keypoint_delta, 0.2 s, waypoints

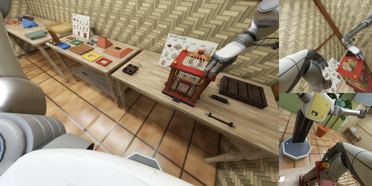R 381 308 384, 0 100 1, -95 0 -30, 30, tips 15 27 134, 26 74 136, 7 74 136, -11 43 71. L 37 3 519, 32 94 13, -87 34 -35, 42, tips 14 -22 134, 25 -80 135, 7 -80 135, -11 -80 131. Base. Camera 584, 0 77 64, 100 0 0

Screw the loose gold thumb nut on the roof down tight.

R500500500496500499504500502t501502500i500496500m500497500r500500499 L500500500496502499504499502t500500500r500499500 B500500500
